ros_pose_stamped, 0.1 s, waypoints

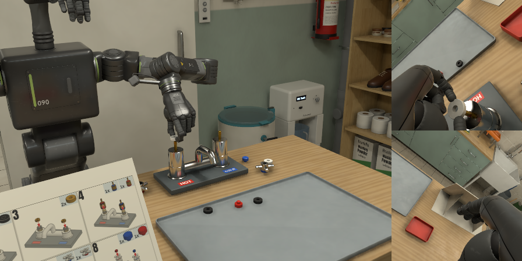R 436 39 1341, 0 0 -100, 100 0 0, 96, tips 15 -12 123, 21 106 124, 4 106 125, -13 107 122, -28 104 102. L 467 261 982, 0 0 -100, -100 7 0, 12, tips 17 -28 106, 17 -66 107, 6 -44 67, -10 -41 60, -21 -40 54. Camera 1453 -177 1402, -84 43 -34, 46 88 -4
right_pose: {position: {x: 0.4355, y: 0.0388, z: 1.3406}, orientation: {x: 0.707, y: 0.707, z: 0.000, w: 0.002}}
right_gripper: {position: 0.0960}
right_thumb: {thumb_x: 0.0149, thumb_y: -0.0120, thumb_z: 0.1231}
right_index: {index_x: 0.0211, index_y: 0.1056, index_z: 0.1242}
right_middle: {middle_x: 0.0039, middle_y: 0.1062, middle_z: 0.1253}
right_ring: {ring_x: -0.0125, ring_y: 0.1067, ring_z: 0.1216}
right_little: {little_x: -0.0282, little_y: 0.1044, little_z: 0.1022}
left_pose: {position: {x: 0.4665, y: 0.2608, z: 0.9823}, orientation: {x: 0.683, y: -0.731, z: 0.000, w: 0.002}}
left_gripper: {position: 0.0121}
left_thumb: {thumb_x: 0.0174, thumb_y: -0.0276, thumb_z: 0.1064}
left_index: {index_x: 0.0175, index_y: -0.0658, index_z: 0.1073}
left_middle: {middle_x: 0.0062, middle_y: -0.0435, middle_z: 0.0674}
left_ring: {ring_x: -0.0099, ring_y: -0.0409, ring_z: 0.0601}
left_little: {little_x: -0.0212, little_y: -0.0402, little_z: 0.0542}

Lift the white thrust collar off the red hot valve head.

right_pose: {position: {x: 0.4349, y: 0.0388, z: 1.3407}, orientation: {x: 0.711, y: 0.704, z: -0.001, w: 0.002}}
left_pose: {position: {x: 0.4673, y: 0.2580, z: 0.9843}, orientation: {x: 0.682, y: -0.732, z: 0.000, w: 0.002}}
left_gripper: {position: 0.0099}
left_thumb: {thumb_x: 0.0174, thumb_y: -0.0291, thumb_z: 0.1058}
left_index: {index_x: 0.0178, index_y: -0.0636, index_z: 0.1066}
left_middle: {middle_x: 0.0062, middle_y: -0.0435, middle_z: 0.0686}
left_ring: {ring_x: -0.0101, ring_y: -0.0403, ring_z: 0.0604}
left_little: {little_x: -0.0205, little_y: -0.0397, little_z: 0.0544}
